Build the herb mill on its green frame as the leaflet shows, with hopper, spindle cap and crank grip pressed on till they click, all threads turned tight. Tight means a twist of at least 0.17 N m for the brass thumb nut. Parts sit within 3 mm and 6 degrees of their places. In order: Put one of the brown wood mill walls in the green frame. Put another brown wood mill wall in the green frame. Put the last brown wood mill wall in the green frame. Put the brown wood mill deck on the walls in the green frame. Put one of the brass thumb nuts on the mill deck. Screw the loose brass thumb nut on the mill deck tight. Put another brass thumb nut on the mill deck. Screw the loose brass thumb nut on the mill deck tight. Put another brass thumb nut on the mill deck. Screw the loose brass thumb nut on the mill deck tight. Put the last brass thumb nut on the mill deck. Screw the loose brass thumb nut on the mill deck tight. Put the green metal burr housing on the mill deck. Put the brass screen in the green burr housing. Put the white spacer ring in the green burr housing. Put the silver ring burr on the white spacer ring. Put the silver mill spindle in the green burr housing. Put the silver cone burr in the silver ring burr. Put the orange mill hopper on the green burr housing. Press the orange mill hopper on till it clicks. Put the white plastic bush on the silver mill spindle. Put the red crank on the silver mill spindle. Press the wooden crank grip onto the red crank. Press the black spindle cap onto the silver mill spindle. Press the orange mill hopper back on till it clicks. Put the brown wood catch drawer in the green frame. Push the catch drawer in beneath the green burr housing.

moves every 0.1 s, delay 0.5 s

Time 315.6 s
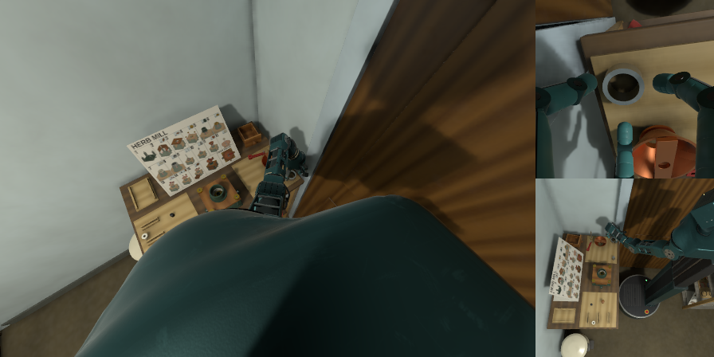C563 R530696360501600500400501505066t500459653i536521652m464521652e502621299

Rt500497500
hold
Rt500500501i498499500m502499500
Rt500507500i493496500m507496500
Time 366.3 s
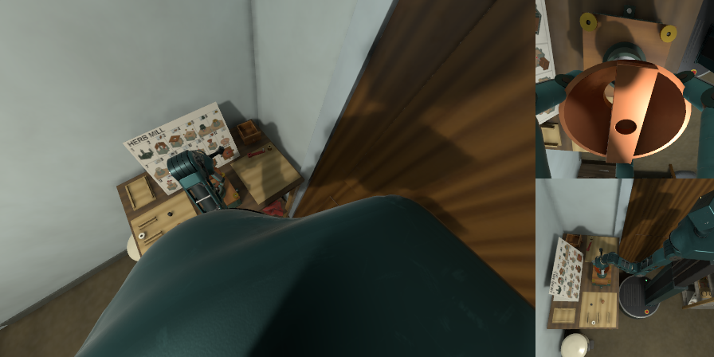C563 R442653325500600499521499402072t500450651i536521650m464521650e476636266

R500506499499499500500i472491493m529492492
R500512499498498500500t500516499i472491493m529492493
R500516499498498500500i472491493m529492493
R500519500i471491493m529492493
R500519500i471490492m529492492
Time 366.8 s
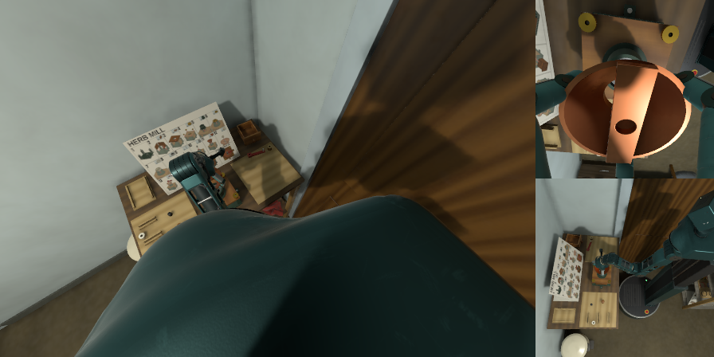C563 R442654325500600499521499402072t500450651i536521650m464521650e477636266

R501517500i471491493m529492492
R500512500i471491493m529492492
R500509500i471491493m529492492
R500507499i471491493m529492492
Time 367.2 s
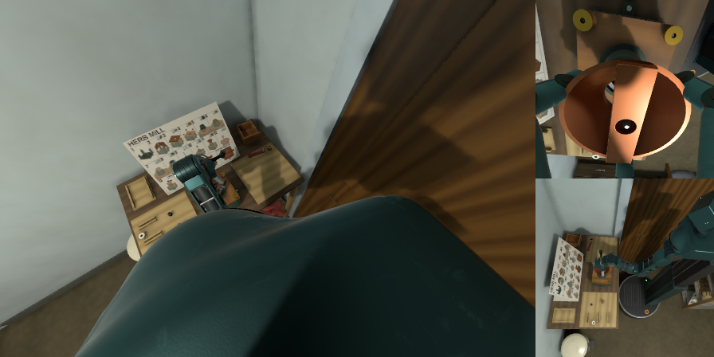C563 R442660325500600497523497403073t500449651i536521650m464521650e478637264

R500506499i471491493m529492492
Ri471491493m529492492
Ri470491492m530492492
Ri471491492m530492492
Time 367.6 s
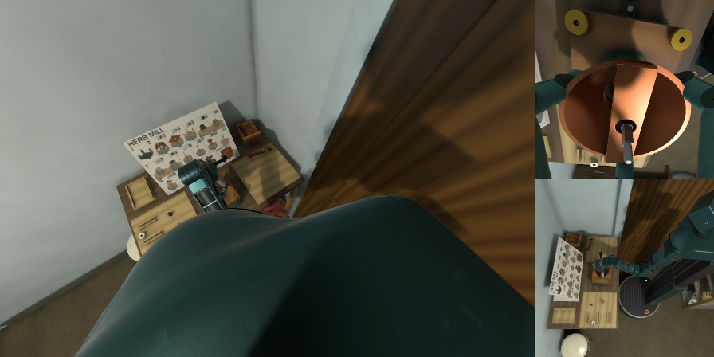C563 R442666325500600497523497403073t500449651i536521650m464521650e480638262

Ri471491493m529492493
Rt500511499i480492496m520492496
Rt500503500i494498500m506498500
Rt500499500i500500501m500500501
Rt500499500i501500500m499500500
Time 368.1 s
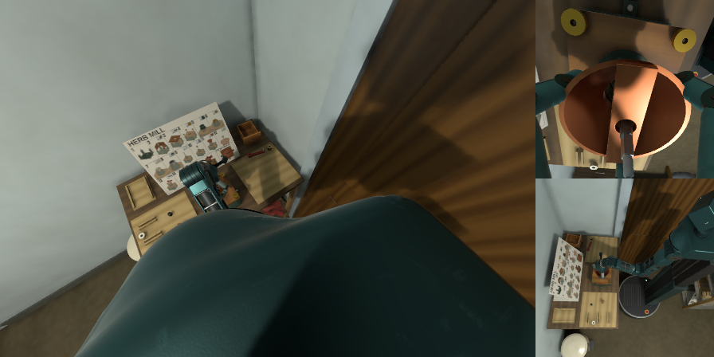C563 R442668325500600497523497403076t500448651i538522650m463521650e481638261

Rt500499500
R500500500t500499500i500500499m500500499
Rt500496501i506504501m494503501
Rt500489501i514508501m485509501
Rt500482500i520511501m479512501
Rt500489501i513508501m486508501
Rt500498501
Rt500504500m499500500
Rt500503500
hold
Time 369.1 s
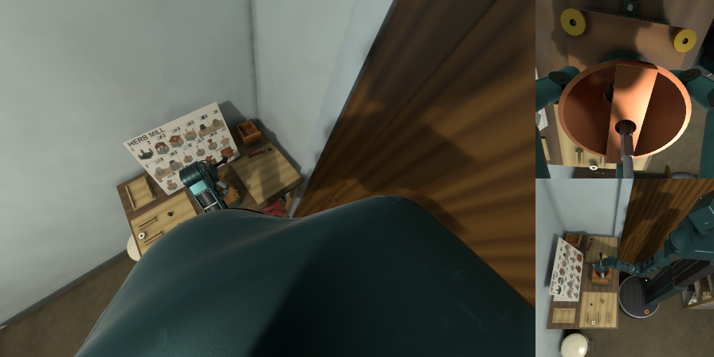C563 R442668325500600497523497403100t500437652i549528651m451528652e481638261

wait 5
R500499500
hold
hold
R500498500
R500491500
R500484500
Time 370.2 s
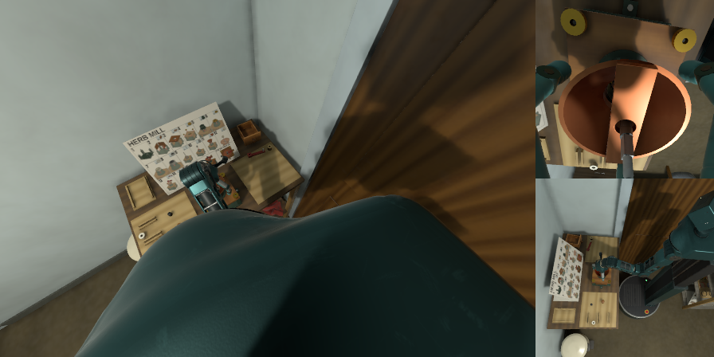C563 R442668325500600497523497403119t500432652i559534652m442534652e481638261

R500479500
R500478500
R500481500
R500486500
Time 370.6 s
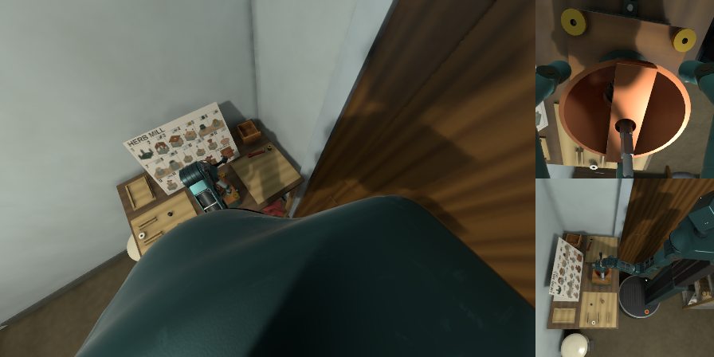C563 R442667325500600497523497403119t500432652i559534652m442534652e481638261

R500492500
hold
hold
Ri499499500m501499500
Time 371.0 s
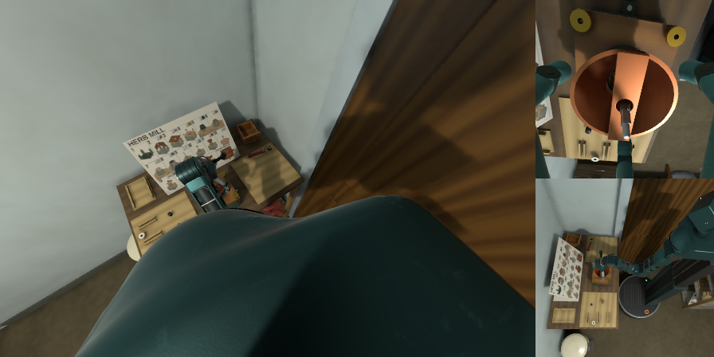C563 R442658325500600498523498403119t500432652i559534652m442534652e478637265

Rt500505500i494496500m506496500
Rt500511500i489494500m511494500
Rt500511500i489494500m510494500
Rt500508500i495497500m505497500
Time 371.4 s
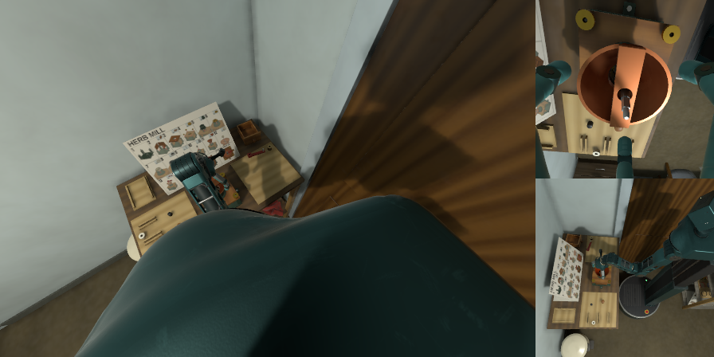C563 R442656325500600497523497403119t500432652i559534652m442534652e477636266

Rt500504500i497498500m503498500
Rt500496500i494496500m506496500
Rt500507500i481489498m519489498
Rt500501500i500500501m499500500
R500500500500505499500t500502500i506503501
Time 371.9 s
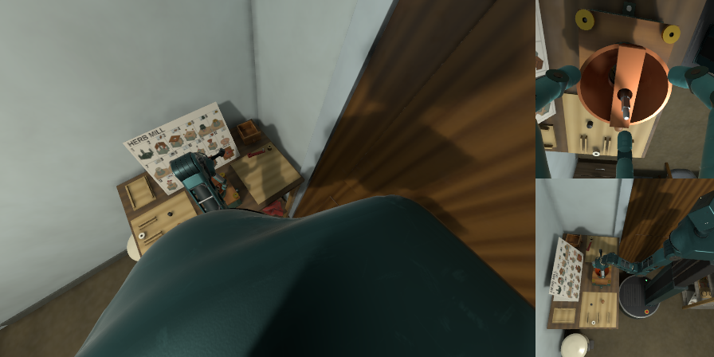C563 R442656325500600497523497403095t500443652i548528652m452528652e477636266

R500500500500512499500
R500500500501517500500
R500501500501519500500
R501501500501519500500
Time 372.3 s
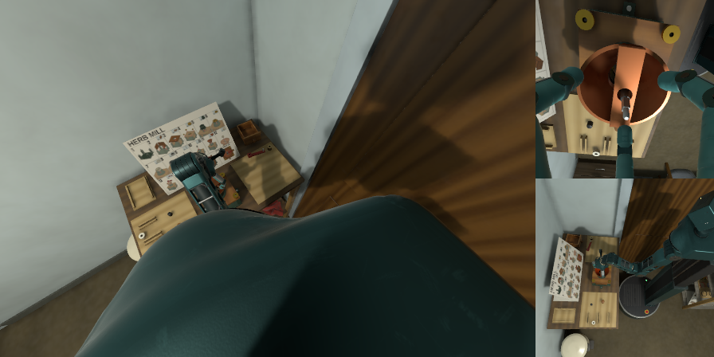C563 R442656325500600497523497403075t500448653i537521652m463521652e477636266

R500500500501519500500
R500500500501519499500
R500500500501519499500
R500501500500519499500
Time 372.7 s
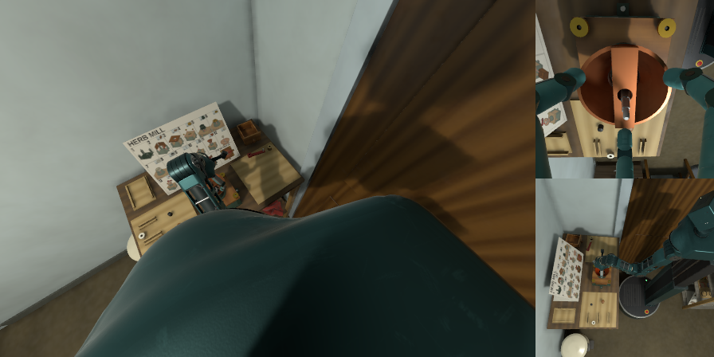C563 R442656325500600498506498400089t500447653i546526653m454526652e476636266

R500501500500518500500
R500502501501513500500
R501503501
R501505500
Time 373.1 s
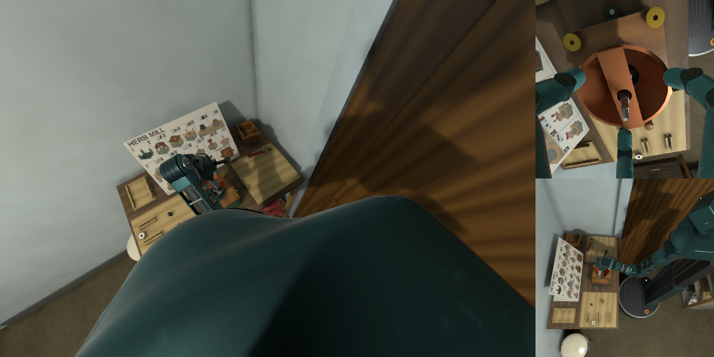C563 R442656325500600499475500403090t500447653i546526653m454527652e473635267

R500506499
R500506499
R500508499
R500510499
